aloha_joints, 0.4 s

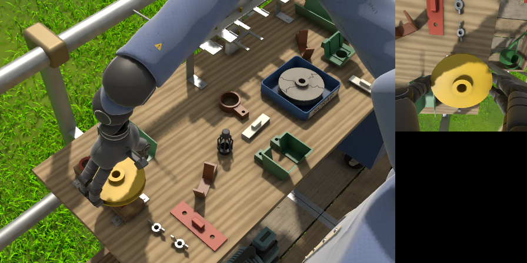R joints 126 1 -106 111 -62 22 107, 584 213 110, 10 4 -99, -7 100 4, 116, tips 0 -70 177, 15 68 178, -15 70 178. Torso joints 443. Camera 2 492 1066, 46 -41 -79, -67 -75 0
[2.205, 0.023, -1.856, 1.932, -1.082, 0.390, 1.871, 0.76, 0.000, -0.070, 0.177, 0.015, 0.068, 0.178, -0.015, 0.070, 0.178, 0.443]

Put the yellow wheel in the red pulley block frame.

[2.173, 0.010, -1.886, 1.944, -1.058, 0.342, 1.885, 0.66, 0.000, -0.035, 0.175, 0.015, 0.042, 0.178, -0.015, 0.042, 0.178, 0.444]
